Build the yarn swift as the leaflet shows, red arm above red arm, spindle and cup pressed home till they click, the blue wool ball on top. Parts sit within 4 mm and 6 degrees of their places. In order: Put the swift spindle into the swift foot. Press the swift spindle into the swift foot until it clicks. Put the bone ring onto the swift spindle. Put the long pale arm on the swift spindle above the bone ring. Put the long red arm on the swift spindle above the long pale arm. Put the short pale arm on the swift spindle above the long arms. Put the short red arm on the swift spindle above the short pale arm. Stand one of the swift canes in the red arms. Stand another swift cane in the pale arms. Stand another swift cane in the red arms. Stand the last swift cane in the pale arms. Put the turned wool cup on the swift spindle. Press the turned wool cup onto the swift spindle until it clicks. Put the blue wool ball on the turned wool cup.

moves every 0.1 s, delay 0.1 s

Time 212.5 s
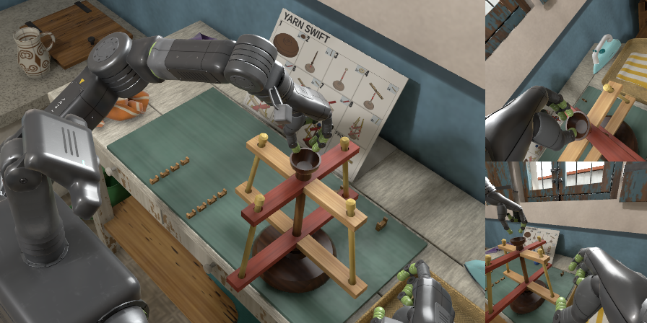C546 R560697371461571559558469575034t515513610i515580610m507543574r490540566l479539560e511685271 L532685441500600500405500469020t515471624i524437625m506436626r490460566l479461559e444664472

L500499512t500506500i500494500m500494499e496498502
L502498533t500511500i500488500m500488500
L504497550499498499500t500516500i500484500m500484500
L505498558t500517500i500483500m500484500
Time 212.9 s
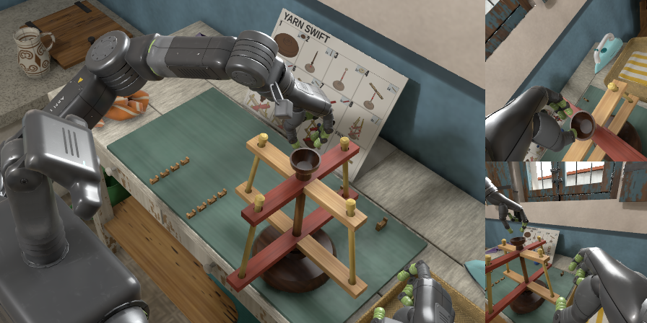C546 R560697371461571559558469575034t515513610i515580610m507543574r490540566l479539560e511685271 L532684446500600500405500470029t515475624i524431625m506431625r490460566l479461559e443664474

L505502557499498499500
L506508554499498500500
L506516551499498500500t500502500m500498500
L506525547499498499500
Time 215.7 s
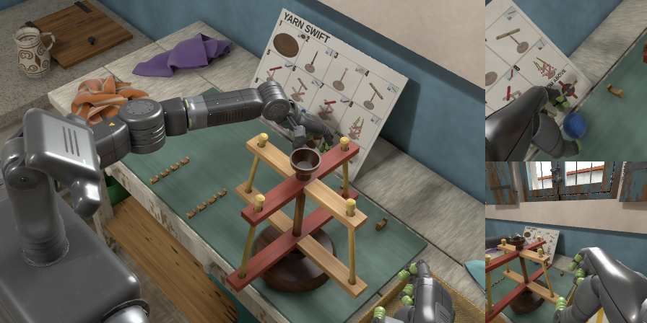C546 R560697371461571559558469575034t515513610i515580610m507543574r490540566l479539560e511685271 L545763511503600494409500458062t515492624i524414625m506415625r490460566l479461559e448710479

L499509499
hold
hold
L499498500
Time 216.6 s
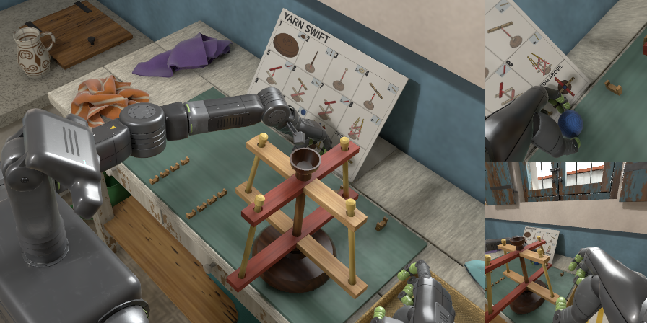C546 R560697371461571559558469575034t515513610i515580610m507543574r490540566l479539560e511685271 L546767511503600494409500458053t515487624i524419625m506419625r490460566l479461559e448712479

Lt500496500i500505500m500505500
Lt500496500i500505500m500505500
Lt500496500i500505500m500505500
Lt500501500i500502500m500501500
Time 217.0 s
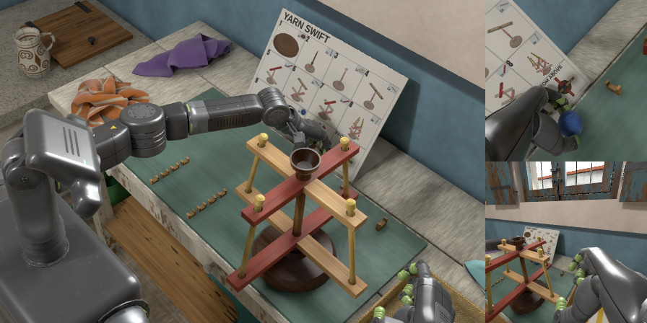C546 R560697371461571559558469575034t515513610i515580610m507543574r490540566l479539560e511686271 L546767511503600494409500458044t515484625i524425626m506425625r490460566l479461559e448712479

Lt500495499m500501499
Lt501490499i499503500m500503499r500499498l500499498
Lt501487498i499505499m500505499r500500497l501500497
Lm500505499
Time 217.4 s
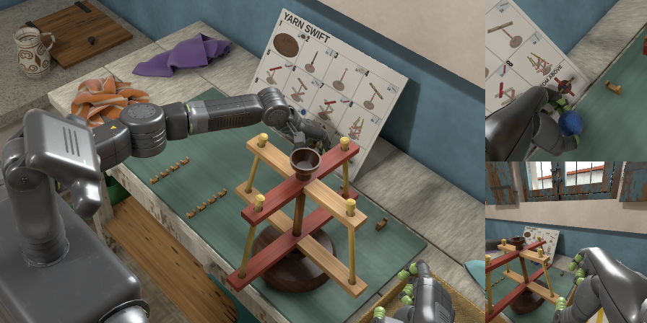C546 R560697371461571559558469575034t515513610i515580610m507543574r490540566l479539560e511686271 L546767511503600494409500458042t515482624i524426626m506426625r490460565l479461558e448712479

Lt501488498i499508498m500507498r500500497l501500497
Lr500500497
Ll500500498
Lm500506499r500500497l500500498
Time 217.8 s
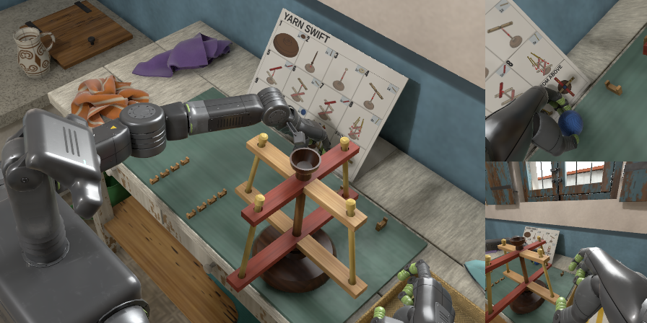C546 R560697371461571559558469575034t515513610i515580610m507543574r490540566l479539560e511686271 L546767511503600494409500458041t515482624i524427625m506427625r490460561l479461555e448712479

L499497500
L498486501i499506499r500499497l500499498
L498474501
L497463501
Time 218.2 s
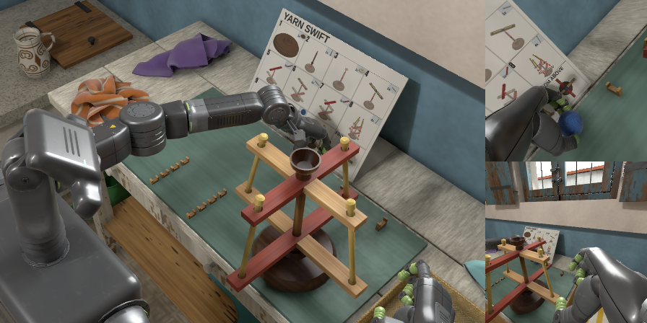C546 R560697371461571559558469575034t515513610i515580610m507543574r490540566l479539560e511686271 L546763511503600494409500458041t515482624i524427625m506427625r491460558l479460553e448711479

L496459498t500487498r499499498l500499499
L494452494500501500500
L493448490500502500500e491472509
L492445487501502501500
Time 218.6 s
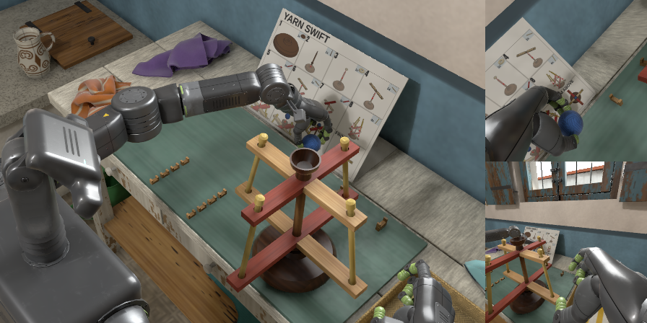C546 R560697371461571559558469575034t515513610i515580610m507543574r490540566l479539560e511685271 L544746509503600494409500459041t515482624i524427625m506427625r490459557l479459552e445704482

L492446484r500498499l500499499
L492446481500502500500
L492447479500502500500
L491448477501502501500
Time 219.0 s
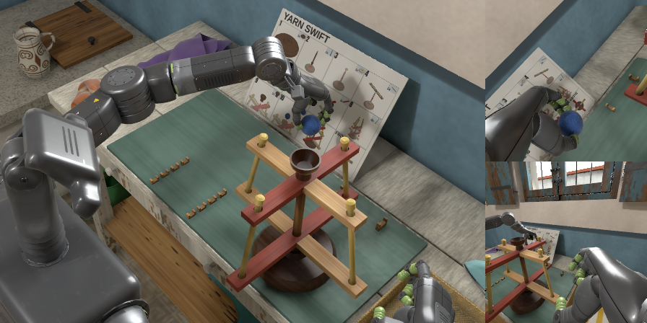C546 R560697371461571559558469575034t515513610i515580610m507543574r490540566l479539560e511685271 L542725503503600495408501461041t515482624i524427625m506427625r490457556l478458551e442692485

L491449474e498471496
L492451473501502500500e499470494
L492450472
L492450471500502500500
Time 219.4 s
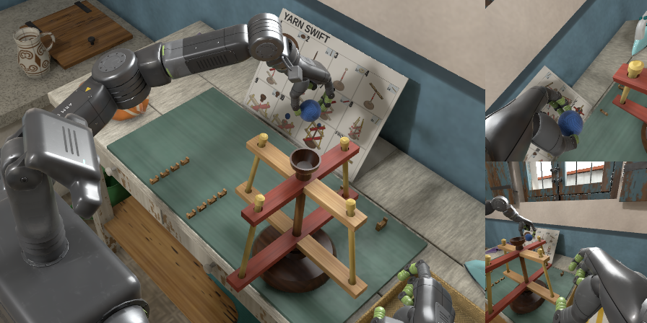C546 R560697371461571559558469575034t515513610i515580610m507543574r490540566l479539560e511685271 L539705492502600497407501463041t515482624i524427625m506427625r490457556l478458551e440682484

L491454470500502501500
L492455466501502501500
L492461461501502501500
L492470454
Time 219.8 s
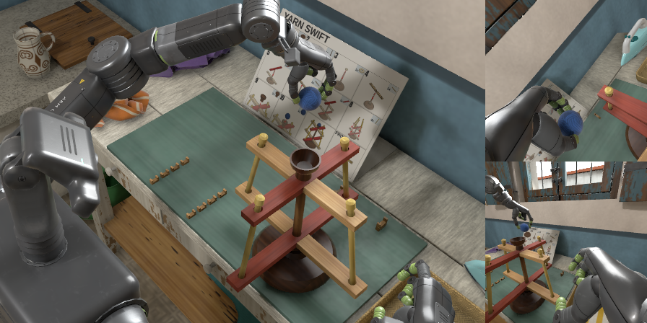C546 R560697371461571559558469575034t515513610i515580610m507543574r490540566l479539560e511685271 L536687479501600498406500465041t515482624i524427625m506427625r490457556l478458551e441671480

L491480449501502500500e503483488
L492491446501502500500e502486489
L492500445501502501500
L493504444
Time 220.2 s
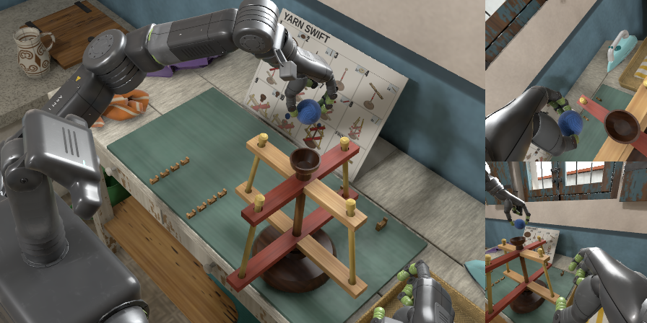C546 R560697371461571559558469575034t515513610i515580610m507543574r490540566l479539560e512686271 L534680459501600499405500468041t515482624i524427625m506427625r490457556l478458551e441664475

L494505449500502500500
L496503467
L497501488
hold
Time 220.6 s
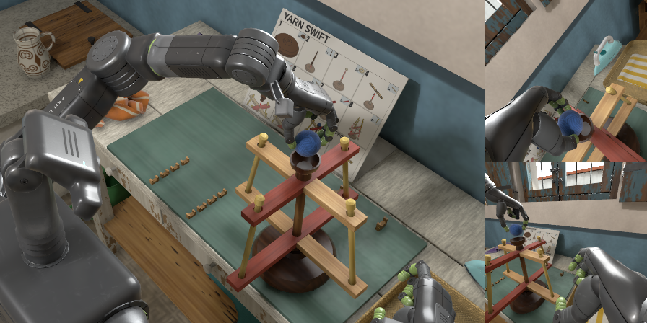C546 R560697371461571559558469575034t515513610i515580610m507543574r490540566l479539560e511685271 L532682441500600500405500470041t515482624i524427625m506427625r490457556l478458551e444663471

hold
L499499501
L499503500
L499511500
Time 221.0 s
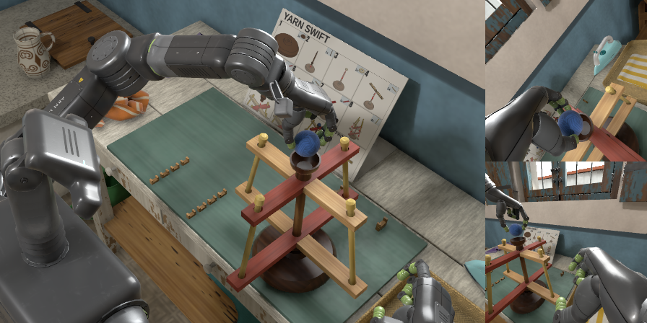C546 R560697371461571559558469575034t515513610i515580610m507543574r490540566l479539560e512685271 L532682442500600500405500470041t515482624i524427625m506427625r490457556l478458551e444663472

L499516501
L499516501
L499513501
L499511500
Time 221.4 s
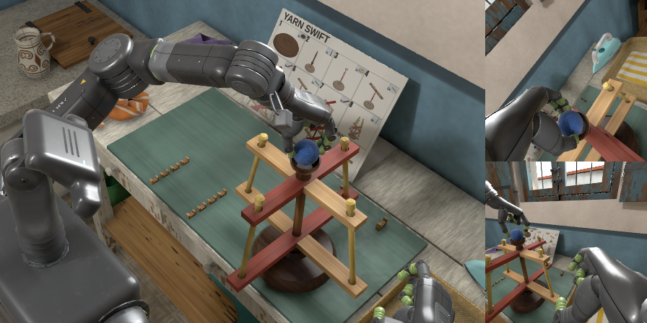C546 R560697371461571559558469575034t515513610i515580610m507543574r490540566l479539560e511685271 L532688442500600500405500470041t515482624i524427625m506427625r490457556l478458551e444665473

L499507500
hold
hold
L498502500500500501500
Le500497498
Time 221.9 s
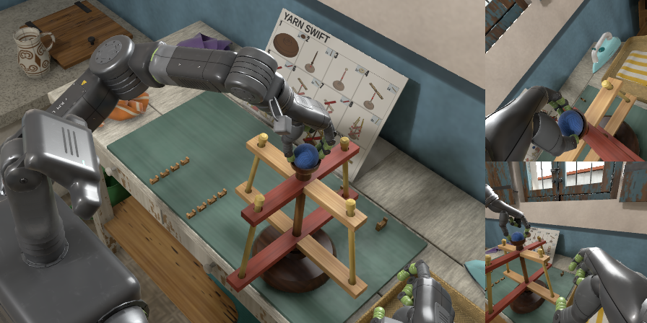C546 R560697371461571559558469575034t515513610i515580610m507543574r490540566l479539560e511685271 L532690441501600500405501470041t515482624i524427625m506427625r490457556l478458551e444667474

hold
hold
Lt501491499i500505500m500505499
Lt500497500i500502500m500502500
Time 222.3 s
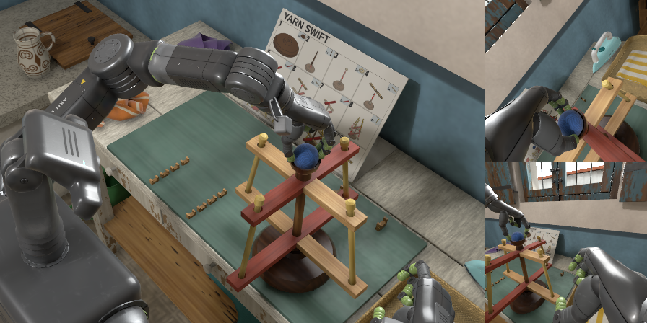C546 R560697371461571559558469575034t515513610i515580610m507543574r490540566l479539560e512686271 L532691441501600500405501470041t515482624i524426625m506427625r490457556l478458551e444666474

Lt500501500i500499500m500499500
Lt500501500
Lt500501500i500498500m500498500
L499501501t500502500i500497500m500497501
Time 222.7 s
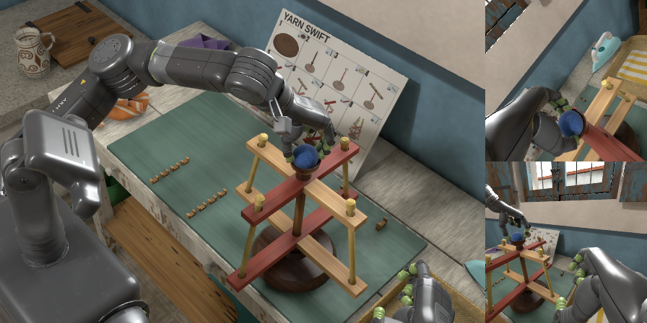C546 R560697371461571559558469575034t515513610i515580610m507543574r490540566l479539560e512686271 L532691441501600500405501470044t515484625i524425625m506426625r490457556l478458551e444666474

Lt500505500i500493500m500492501r500501501l500501501
Lt500508500i500489500m500488501r500501502
Lt500505500i500493500m500486501r500502506l501502505
Lm500487501r500501504l501501504
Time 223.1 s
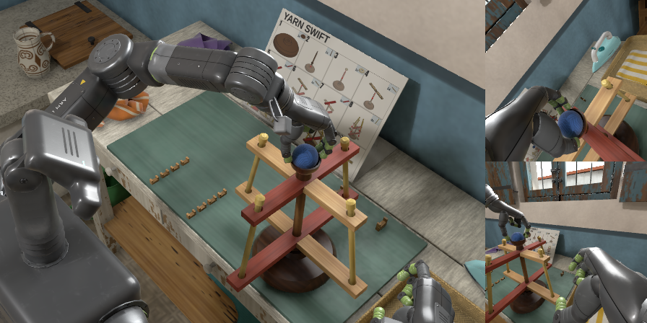C546 R560697371461571559558469575034t515513610i515580610m507543574r490540566l479539560e511686271 L532691441500600500405500470053t515489625i524419626m506423625r490458557l478459551e444666474

Lm500498500r500501503l501501506
Lm500503500r500502503l500501504
Lr500502503l500501504
Lr500501503l500500502
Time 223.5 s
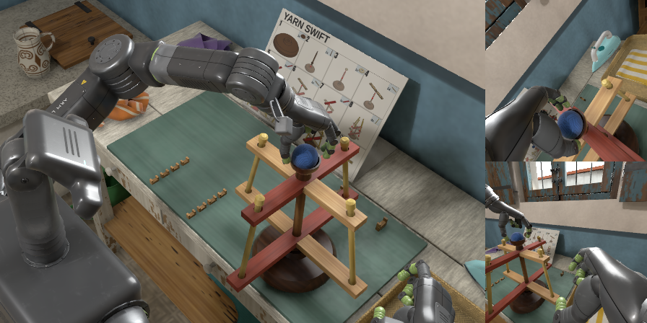C546 R560697371461571559558469575034t515513610i515580610m507543574r490540566l479539560e511686271 L532691442500600500405500470062t514491625i524415626m506413625r490460562l479460557e444666474

hold
Lr500499501
L499492500r500499501
L499479500r500499501
L494470503
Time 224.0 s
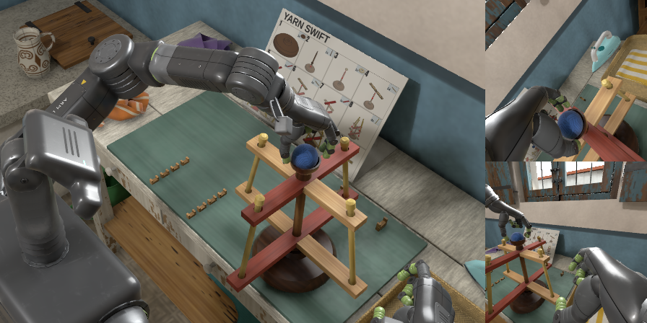C546 R560697371461571559558469575034t515513610i515580610m507543574r490540566l479539560e511686271 L532690442500600500405500470061t514491625i524415626m506415626r490460565l478461559e444666474

L486468508r500500501
L474475517
L462486525e471496523
L454494530e464500529
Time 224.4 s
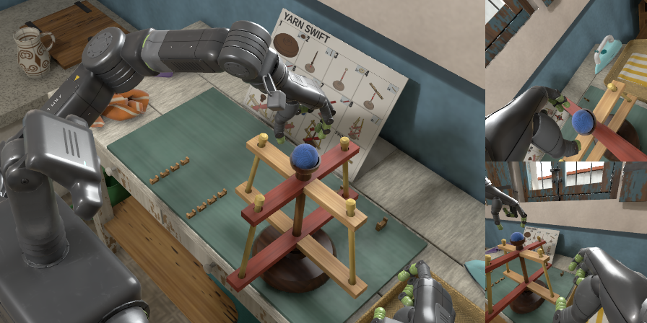C546 R560697371461571559558469575034t515513610i515580610m507543574r490540566l479539560e511685271 L528679444500600500405500470061t514491625i524415626m506415626r490460566l478461559e441662474

L452496531e460503529
L452497530
L453496530
L454496529
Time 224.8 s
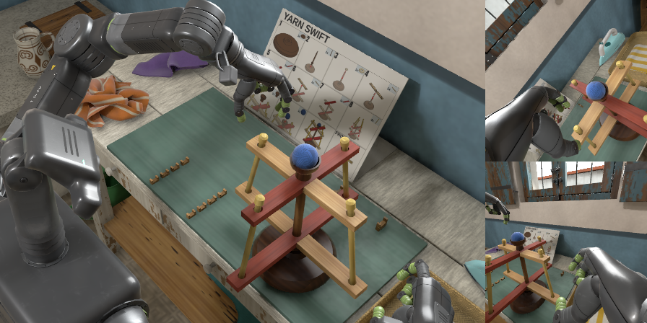C546 R560697371461571559558469575034t515513610i515580610m507543574r490540566l479539560e512686271 L509677457501600500405501470061t514491625i524415626m506415626r490460566l478461559e424663486

L454497530
L462498524
L479499514
hold
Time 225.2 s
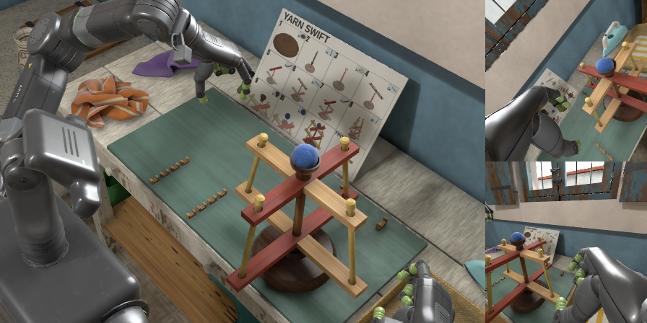C546 R560697371461571559558469575034t515513610i515580610m507543574r490540566l479539560e512686271 L491676467501600500405501469061t514491625i524415626m506415626r490460566l478461559e408667494

hold
hold
hold
L498499501
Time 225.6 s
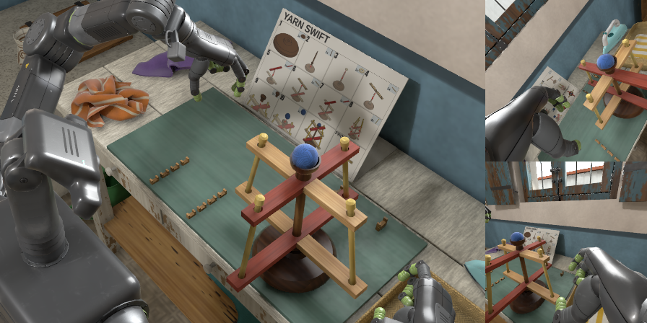C546 R560697371461571559558469575034t515513610i515580610m507543574r490540566l479539560e511686271 L490676468500600500405500470061t514491625i524415626m506415626r490460566l478461559e407668494

hold
L499499501
L499499501
hold
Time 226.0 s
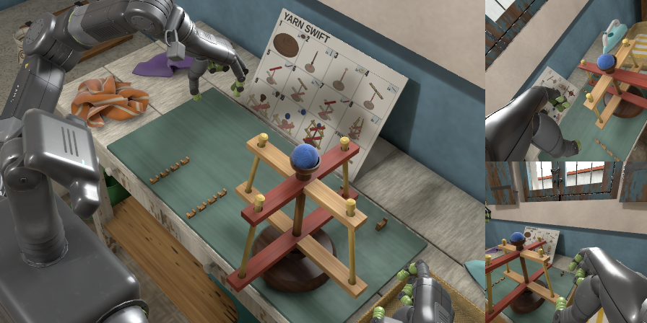C546 R560697371461571559558469575034t515513610i515580610m507543574r490540566l479539560e512686271 L490676468500600500405500470061t514491625i524415626m506415626r490460566l478461559e407668494

hold
hold
hold
hold
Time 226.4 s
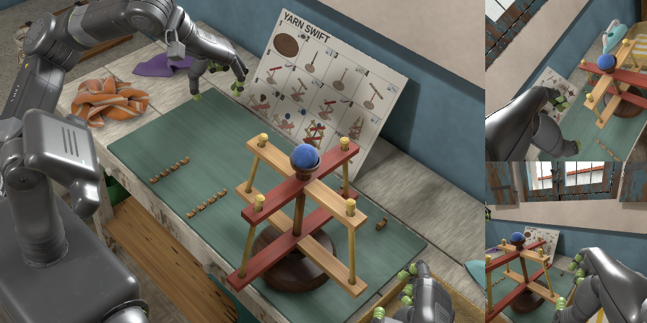C546 R560697371461571559558469575034t515513610i515580610m507543574r490540566l479539560e512686271 L490676468500600500405500470061t514491625i524415626m506415626r490460566l478461559e407668494

hold
hold
hold
hold
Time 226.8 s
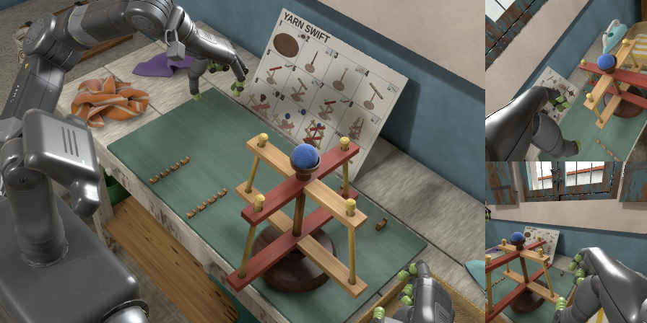C546 R560697371461571559558469575034t515513610i515580610m507543574r490540566l479539560e512686271 L490676468500600500405500470061t514491625i524415626m506415626r490460566l478461559e407668494

done
